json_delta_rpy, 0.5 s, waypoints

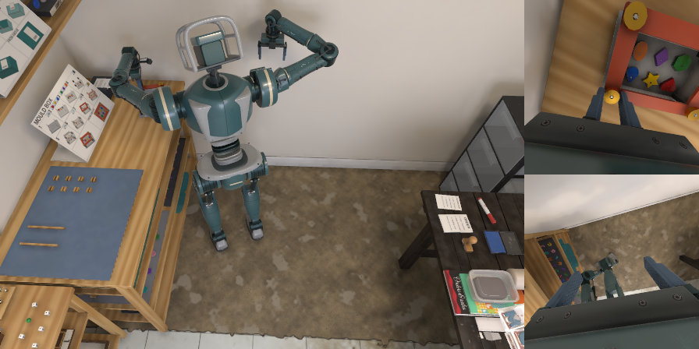R 331 -357 287, 1 1 -100, -39 -92 -1, 110. L 608 318 77, 0 0 -100, -99 14 0, 26. Base. Camera -1105 201 1402, 55 -19 -81, -33 -94 0

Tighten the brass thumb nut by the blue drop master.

{"right": {"position": {"x": 0.0, "y": -0.3, "z": -0.1}}, "left": {"position": {"x": 0.7, "y": -1.2, "z": 2.0}, "rotation": {"roll": -0.4, "pitch": 0.0, "yaw": -28.4}, "grip": 0.19}, "base": {"forward": 0.1, "left": -0.1, "turn_left": 0.0}}
